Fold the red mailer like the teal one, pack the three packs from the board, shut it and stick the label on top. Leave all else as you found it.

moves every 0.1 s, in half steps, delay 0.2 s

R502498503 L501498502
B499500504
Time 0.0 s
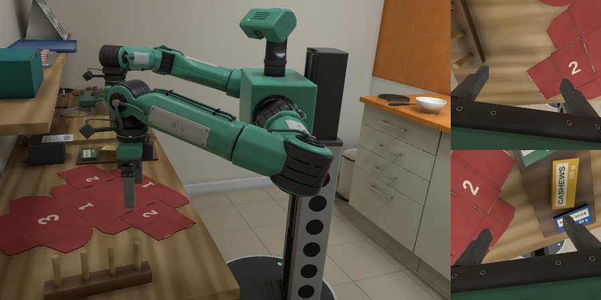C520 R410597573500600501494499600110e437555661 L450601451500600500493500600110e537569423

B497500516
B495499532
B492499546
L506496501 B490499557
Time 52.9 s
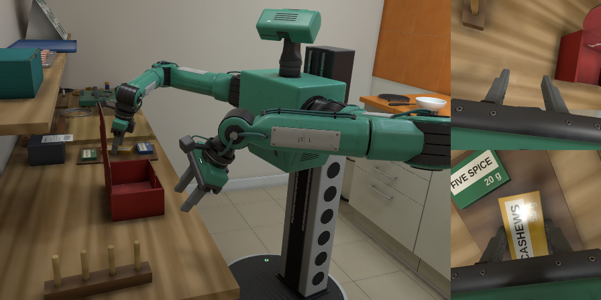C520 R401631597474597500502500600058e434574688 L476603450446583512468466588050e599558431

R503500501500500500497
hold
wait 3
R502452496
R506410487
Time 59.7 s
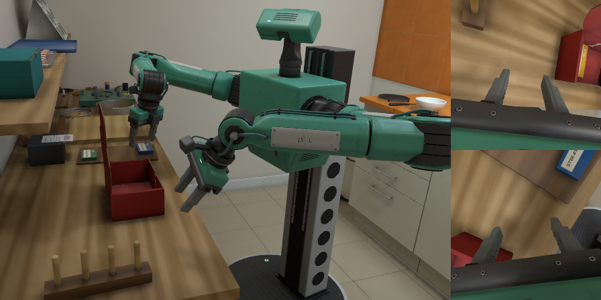C520 R431612570481597517566500575075e422559652 L476604450446583512468466588050e599558431

R484522621500552500500
R484522614502548499503
R487518596502540499500
R492512574503532501500
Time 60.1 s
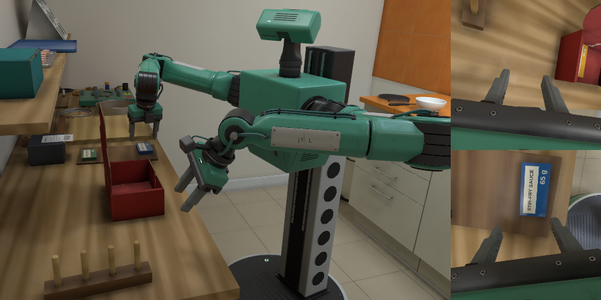C520 R427617596489597523589500545078e428565676 L476603450446583512468466588050e599558431

R497504540501518502500
R500500512500506500500
hold
hold
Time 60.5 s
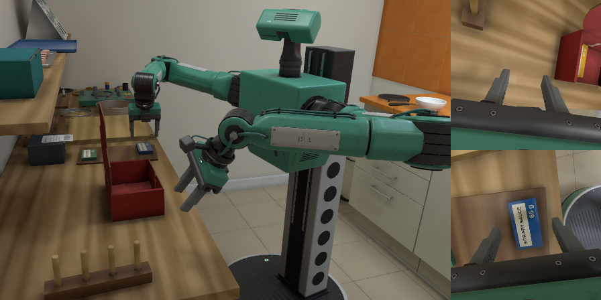C520 R426619606492597524595500531078e433568686 L476603450446583512468466588050e599558431

R501498502
hold
hold
hold
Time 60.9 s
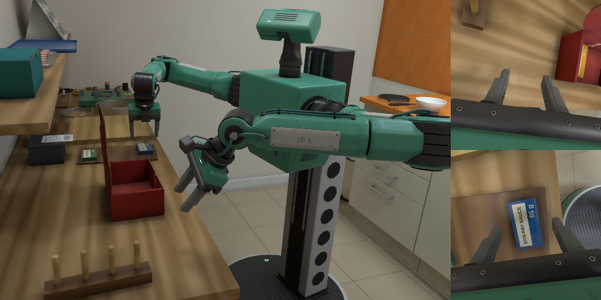C520 R426619606492597525595500531078e433568685 L476603450446583512468466588050e599558431

hold
hold
R502500499
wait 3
R499524503500500500497
R499550506500498500500e499512503
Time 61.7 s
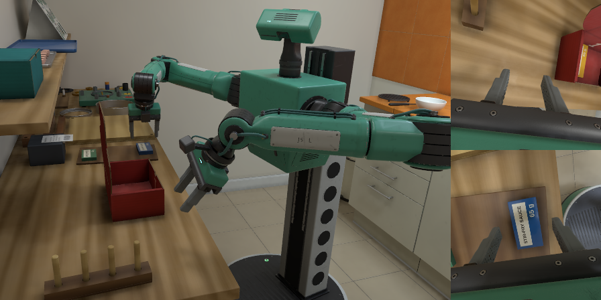C520 R426619606492597525595500531078e432568685 L476603450446583512468466588050e599558431

R499556506500498500497
R499544503
R501526502500500500497
hold
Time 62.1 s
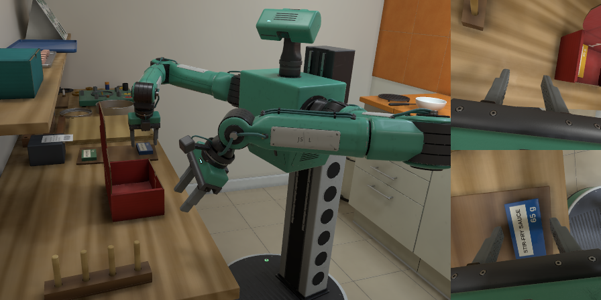C520 R425630606492597525595500532072e432571685 L476603450446583512468466588050e599558431

R503498501498500501497
hold
R501498502500500500497
hold
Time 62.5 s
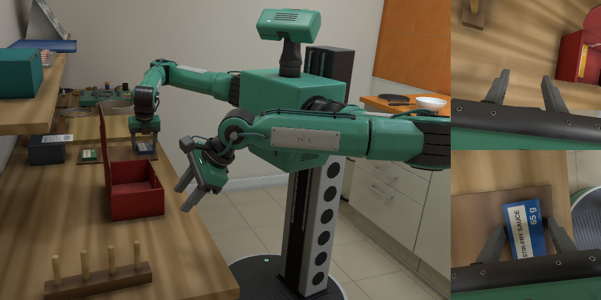C520 R425631606492597524595500532066e432571686 L476603450446583512468466588050e599558431

R501500502500500500497
hold
R503498501500500500497
hold
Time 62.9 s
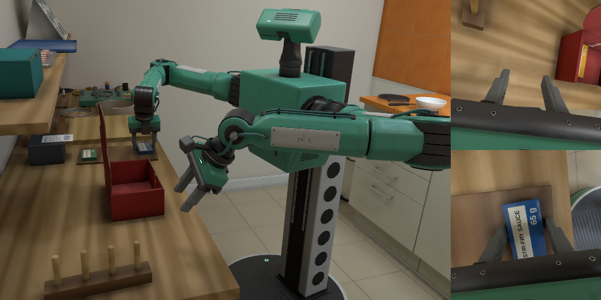C520 R425631606492597525595500532060e432571686 L476603450446583512468466588050e599558431

R500498500500500500497
hold
R501498502500500500497
hold
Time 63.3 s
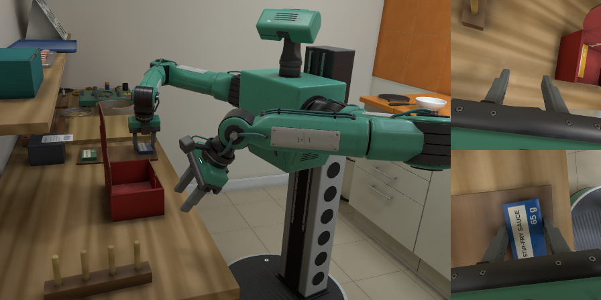C520 R425631606492597525595500532054e432571685 L476603450446583512468466588050e599558431

R503498501500500500497
hold
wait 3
R501450497498498501500
R501406483498490501500
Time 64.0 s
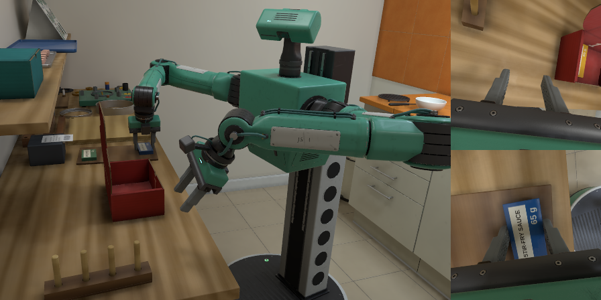C520 R425631606492597525595500532051e432571685 L476603450446583512468466588050e599558431

R503418441501468502500e474460441
R504454401503446501500e458466403
R501474379500436500500e458474389
R502480376500434500500e466478389
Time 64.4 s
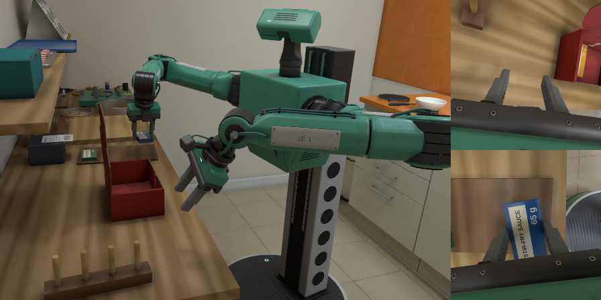C520 R426616594486596522585500552051e428564674 L476603451446583512468466588050e599558431

R504480379498434501500e474482391
R506478378498434501500e480486397
R506480378498436501500e487488397
R506484378500436500500e492490401
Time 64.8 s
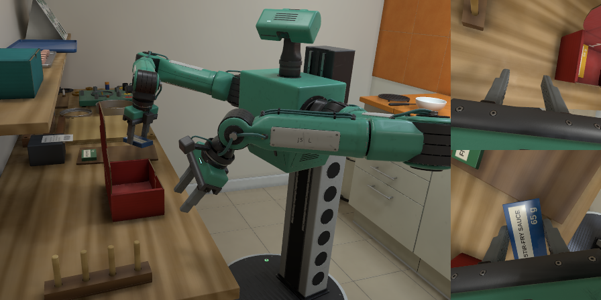C520 R426611567478597513550500587051e422560651 L476603450446583512468466588050e599558431

R510488378498436501500e498494402
R516494379497438499500e502500402
R519498380497438499500
R519500384498442501500
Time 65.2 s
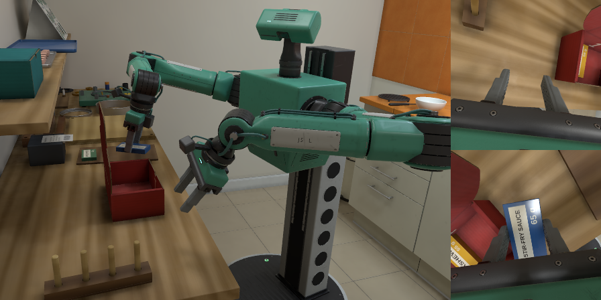C520 R428609540474597502505499600051e421558629 L476604450446583512468466588050e599558431

R516502402498452501500
R512502426498462501500
R506500461498478501500
hold
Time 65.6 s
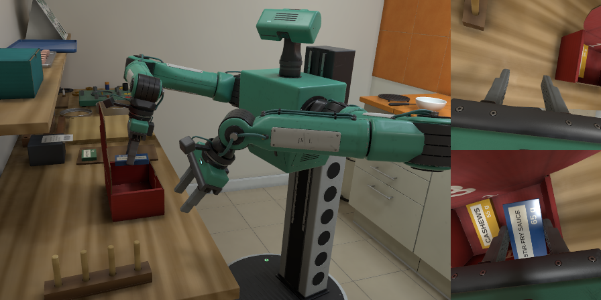C520 R432609518475597493468499595051e423559613 L476604450446583512468466588050e599558431

R499498503
R500498504497500499500
hold
R499502503
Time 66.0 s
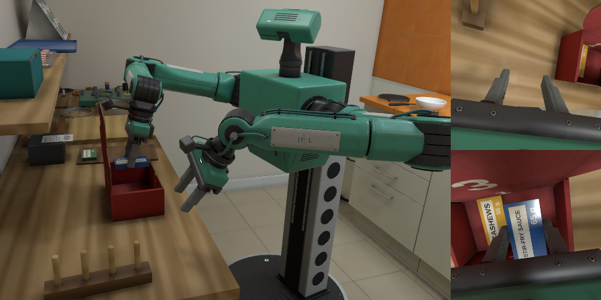C520 R432609516476597491465500594051e423560612 L476603450446583512468466588050e599558431

R496524500
R489548497
R486558497
R487558499
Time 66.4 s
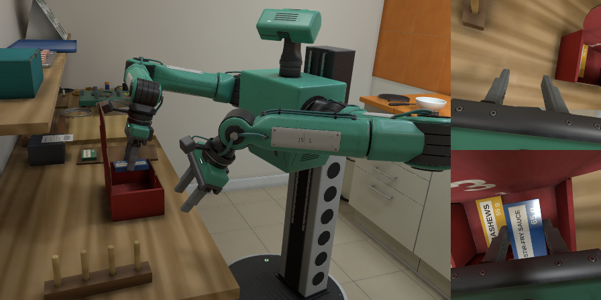C520 R431615516476597491465500594051e423563611 L476603450446583512468466588050e599558431

R493558500
R496554500
R498542501
R499530503500502500513
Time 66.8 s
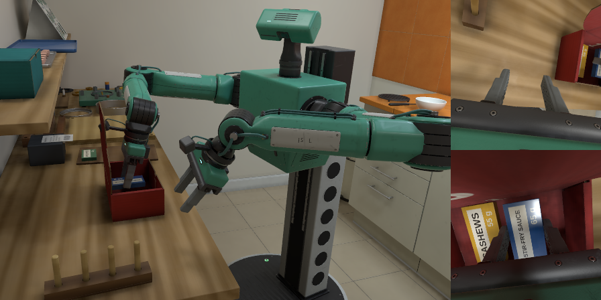C520 R428628515476597491465500594051e422569611 L476604450446583512468466588050e599558431

R502516503
R502504503500500500500
hold
hold
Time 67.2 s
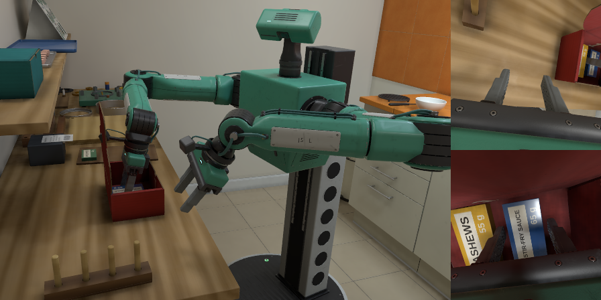C520 R428632515476597491466500594064e422572610 L476604450446583512468466588050e599558431

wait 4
R500498504
hold
hold
hold
R505448504
R510398508
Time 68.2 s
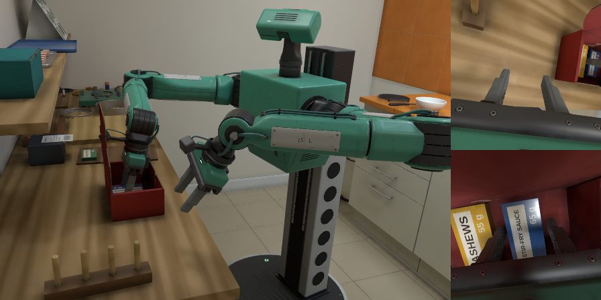C520 R428632515476597491466500594064e422572611 L476604450446583512468466588050e599558431

R512384526498504501500
R505404546500508500500
R484436576501516502500e494462563
R464468601501522502500
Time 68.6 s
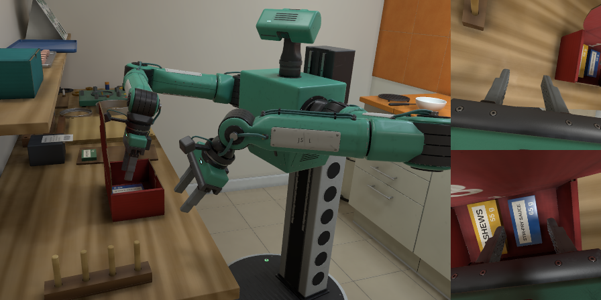C520 R430613519475596491468500595064e422561616 L476604450445583512468466588050e599558431

R455482613499524503500
R455484616499524503500
R453486613501528502500
R448490606501536502503
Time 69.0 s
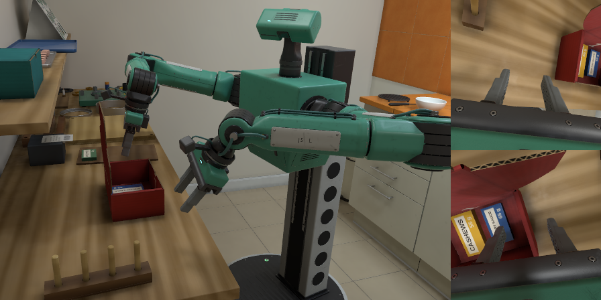C520 R423606540472596495483500599064e421558637 L476604450446583512468466588050e599558431

R441502587500550504500
R436516567502562506500e504504533
R435524550502566506500e501506509
R437526542500568507500e498510497
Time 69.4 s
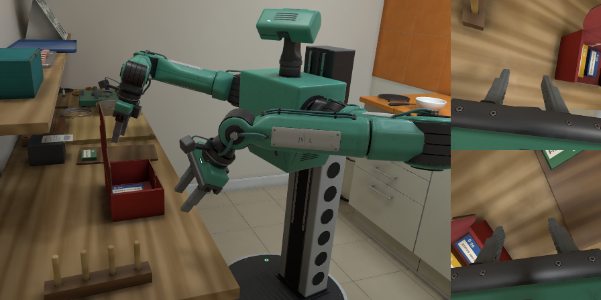C520 R411606561470595504515500599067e422559651 L476603450446583512468466588050e599558431

R437526539500568507500
R438526541500568507503
R440526540500568507500
R441526537500568507500
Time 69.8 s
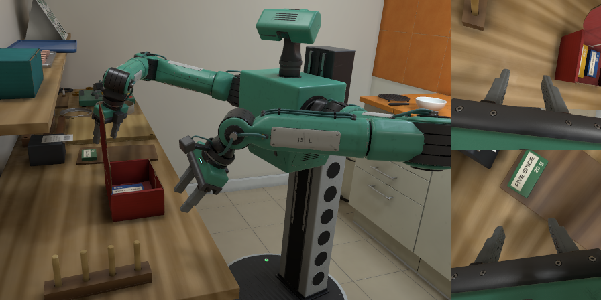C520 R397612570472594520561502579067e421562652 L476603450446583512468466588050e599558431

R444524535500564507500
R454520532500554507500
R472512520500532504500
R493502507499512503500
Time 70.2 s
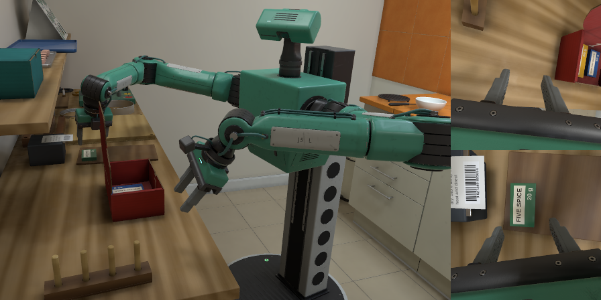C520 R384617578480593532591506540070e421565650 L476604450446583512468466588050e599558431

hold
hold
hold
hold
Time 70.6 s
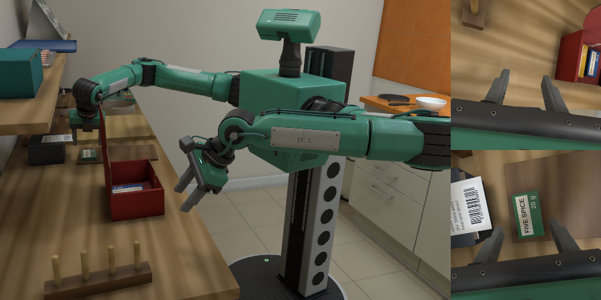C520 R382618579482592534595507531070e420566649 L476603450446583512468466588050e599558431

R500526504503498493497
R502552506504498488500
R502560506503500489500
R502546503501500494497
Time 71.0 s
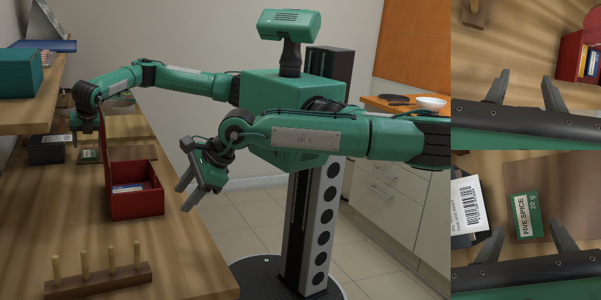C520 R382624580486593535595502532067e420568648 L476603450446583512468466588050e599558431

R504526502
R503506501500500500497
hold
R501498502500500500497
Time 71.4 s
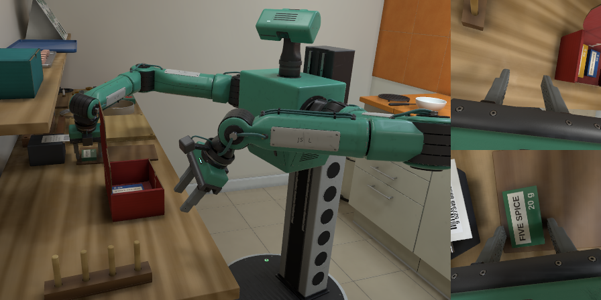C520 R382631580488593536595500532061e420571648 L476603450446583512468466588050e599558431

hold
R502500503498500501497
hold
R501498502500500500497
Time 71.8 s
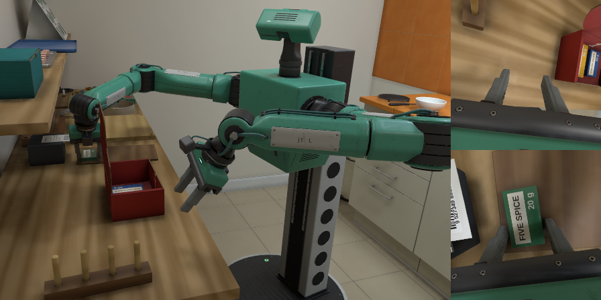C520 R382631580488593535595500532055e420571648 L476604450446583512468466588050e599558431

hold
R501498502500500500497
hold
R501498502500500500497
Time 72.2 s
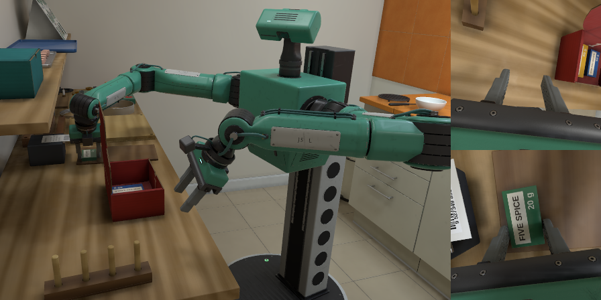C520 R382631580488593536595500532050e420571648 L476604450446583512468466588050e599558431

R501498502
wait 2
R506448501496496512500e504472510
R514404496493490519500e508450521
R546414483494468513500
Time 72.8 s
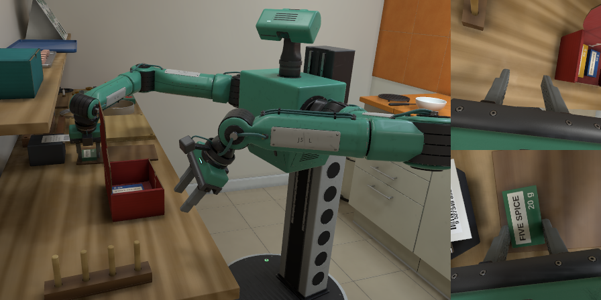C520 R382630580488593536595500532049e420569649 L476604450446583512468466588050e599558431

R575454469500444504500
R587476462504434500500
R589478461505432497500
R591480461505432497500
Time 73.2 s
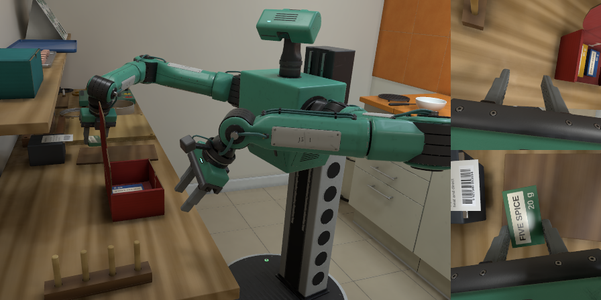C520 R393615575470592526581509558049e422562653 L476603450446583512468466588050e599558431

R593478460505432497500
R590480448503434498500
R586484434503438498500e497484450
R575490413503446498500e496480427
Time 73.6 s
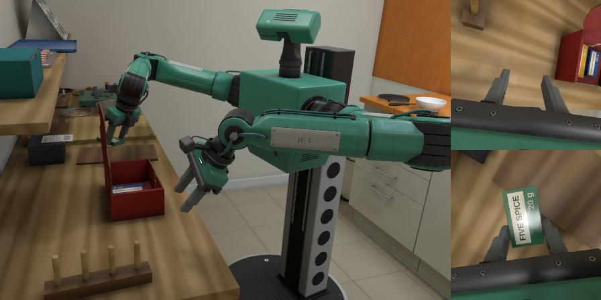C520 R413610566462592512542505591049e422559650 L476603450446583512468466588050e599558431

R560494396503458498500
R552498387502464496500
R546500386501468497500
R545500387500470500500
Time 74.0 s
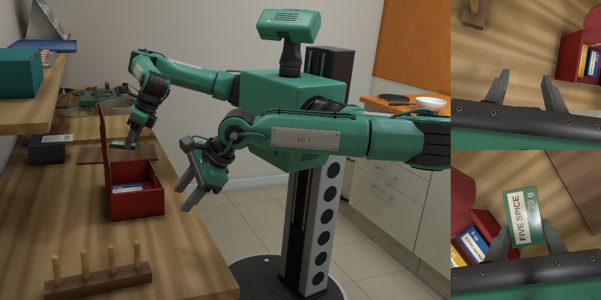C520 R427609545461592501506502600049e421556631 L476604450446583512468466588050e599558431

R546500389500470500500
R546500389502470499500
R542500393502470499500
R535500409500474500500
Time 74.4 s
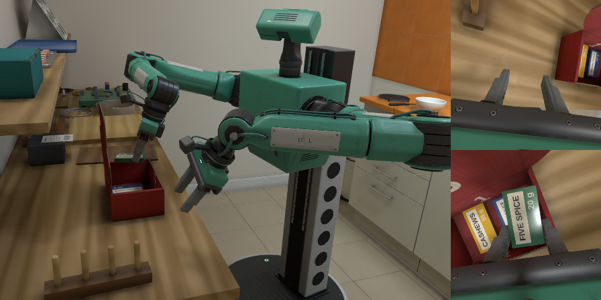C520 R437609520463592493482500598049e425556608 L476604450446583512468466588050e599558431

R527500431497482499500
R514498465497490499500
R504498491
hold
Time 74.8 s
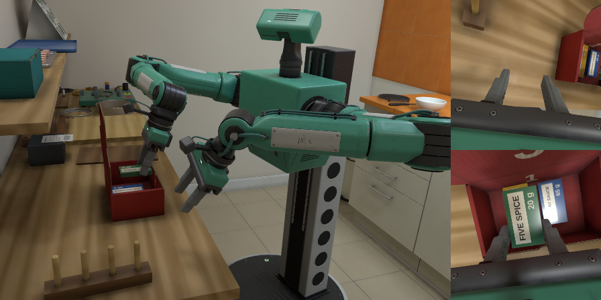C520 R444609501465593488466500594049e430557595 L476604450446583512468466588050e599558431

hold
R488526500
R479552497
R479564497
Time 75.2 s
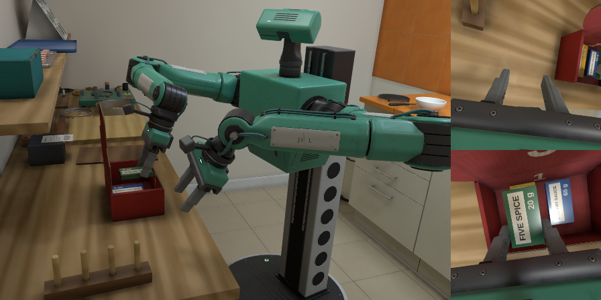C520 R444610501465593487465500594049e429559595 L476603450446583512468466588050e599558431

R487562499
R496550500
R501536502500500500513
R501518502
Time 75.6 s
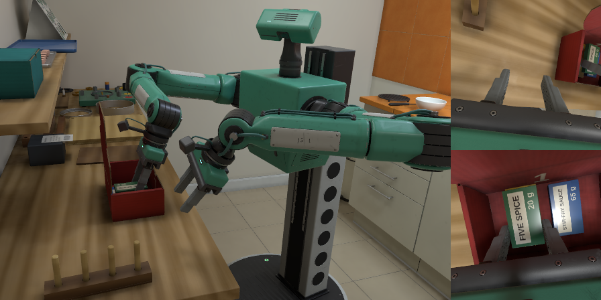C520 R440624500465593487465500594049e428566594 L476604450446583512468466588050e599558431

hold
hold
hold
hold
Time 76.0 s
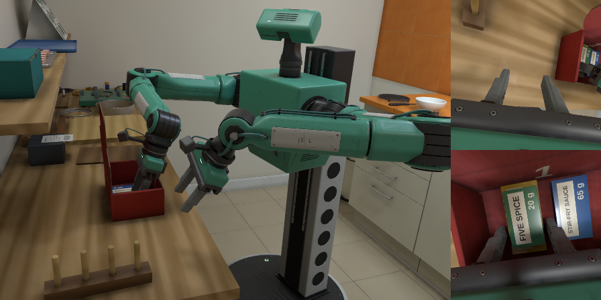C520 R440628499465593487466500594062e428567594 L476604450446583512468466588050e599558431

R509446506 L480488506493512504503
R515400516499498503500 L459480507486522511506
R513398546497492507500 L450474510484526515500
R505426579495484510500 L450476510484528515503
R491452605492480517500 L450476510484528515500
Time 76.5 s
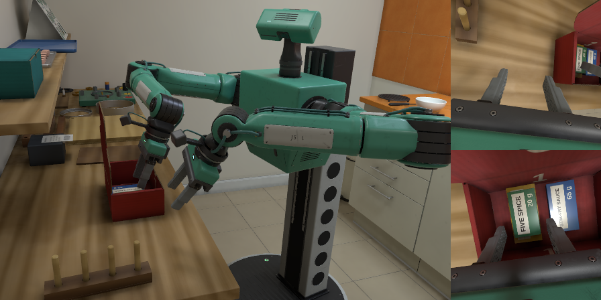C520 R442612504463592485463500593062e428558598 L469600451442580513482471594056e594556431

R484468617491478520500 L450476508484526515503e460490500
R483474619491476520500 L450474508484526515500e461486501
R479474617490474518500 L451476509482528513500
R462464602494470513500 L453476508482526513500
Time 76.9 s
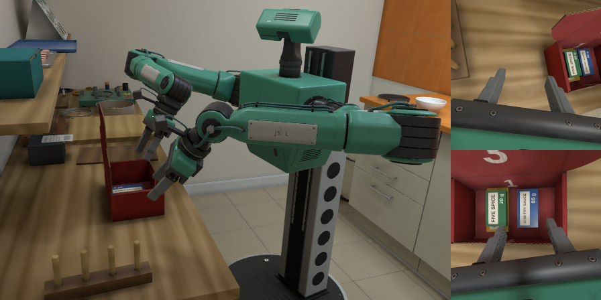C520 R440604527455585473448500586062e422554625 L458596453437575517505482598062e586553431

R442452581497468507500e509502646 L451476509484526515504
R424440552502466499500e515502618 L450480508487524513500
R411434532506464494504 L452486507490518511500
R406436519506466494500 L457494506493512507500
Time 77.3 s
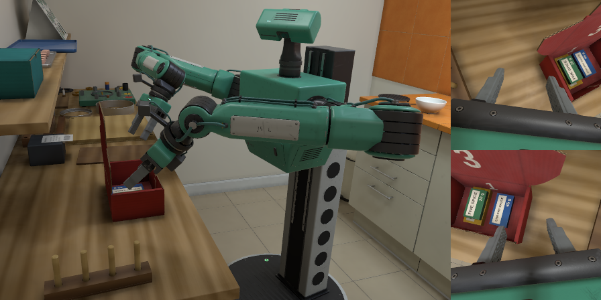C520 R428594544458581460429499571062e424554655 L447591454433571521525495597066e577553431

R410442512504470495500 L461498506
R425464490503480498500 L467500504498502501500
R444488471502490499500 L474500504
R472500475 L488500503
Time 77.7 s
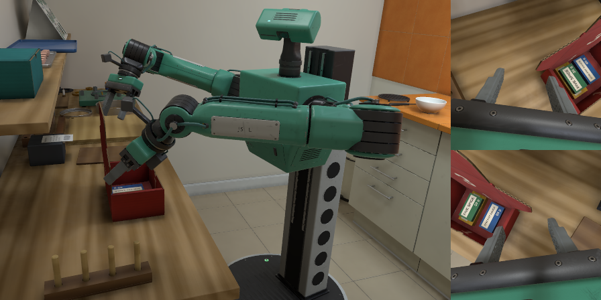C520 R409583546472585455416500554066e425555662 L438591455432570522531499595066e569553431

hold
hold
R502496503
hold
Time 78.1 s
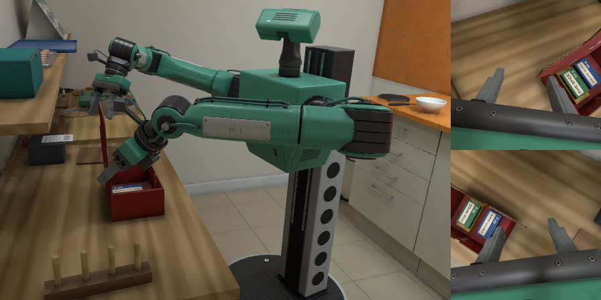C520 R405583543472585455415500553066e424556659 L436591456432570523531499595066e567553432

R500500500 L500500500
R502500499 L502500499
R502500499 L502500499
hold
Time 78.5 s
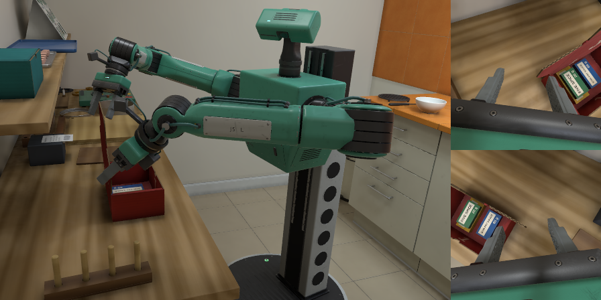C520 R405583543472585455415500553066e424556659 L436591456432570522531499595066e567553432

hold
hold
R507532481500492500496 L492518533500506500496
R513562461500484500490 L482536561498514501490e463508505
R509566459500482500500 L476542560500516500500e457510506
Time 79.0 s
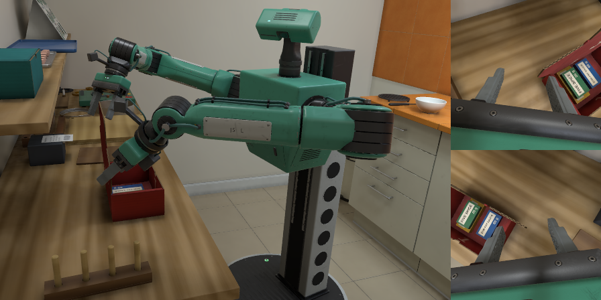C520 R405584542472585455415500552065e423557657 L436591456432570523531500595065e566554432

R505546471500486500481 L480534543500514500478
R507524484 L493520526499506503500
R507508496498502501493 L504504514499498503493
R514500503498516501500e501488494 L516500511500484500500
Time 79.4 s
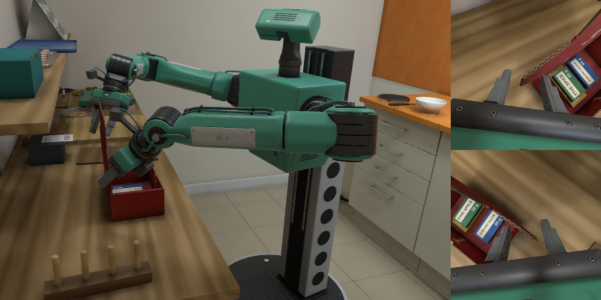C520 R406596534478585452409500542037e421562652 L431600467435570529541500591034e560556432

R522500505498528501490 L522498517500472500490
R530500502500532500500 L527498523500468500500
R532498499500532500490 L524498527500468500492e503448517
R531498492500528500500 L519496530500472500494e495452518
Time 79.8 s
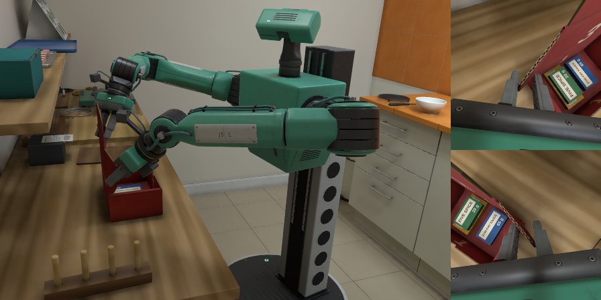C520 R410597534471585455416500554022e422559651 L435601469431569520528500596019e563549434

R524498492500526500494 L514496526501474502494e491466515
R523498488500524500488 L509498530500476500487
R520500487500526500500 L506500529499474498500
R514500489502542499500 L504500521499458498500
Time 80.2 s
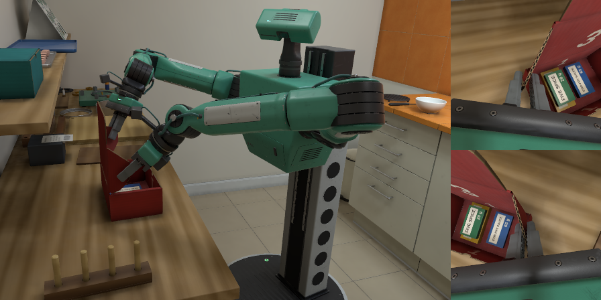C520 R415597532463584462429500570003e422556644 L438601476428569506508500600006e561541437

R514500484500556500500 L501500523500444500500
R511500484499560498500 L497498521500440500500e425472538
R508500486499552498500 L495498518502448499500e425472542
R505500492500532500500 L496498512500468500500
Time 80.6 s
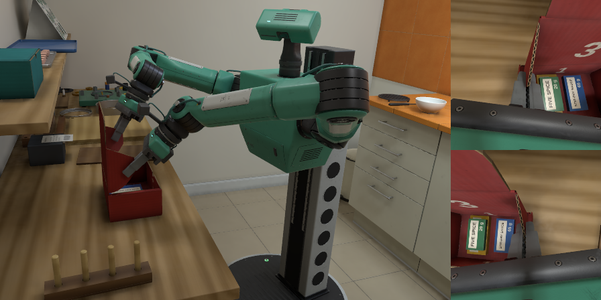C520 R418597529451584477457499590002e423551630 L438601480430568481474500597003e550536443

hold
hold
hold
hold
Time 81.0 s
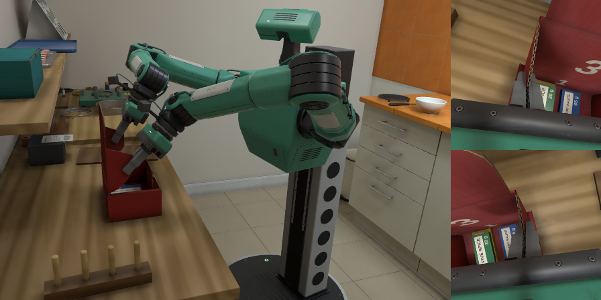C520 R419597528448584487475500597002e424550625 L437601482434568468456500590002e544533446

hold
L502498503
L502498503501498497500
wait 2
R507502503498504504500 L505500504498498504500
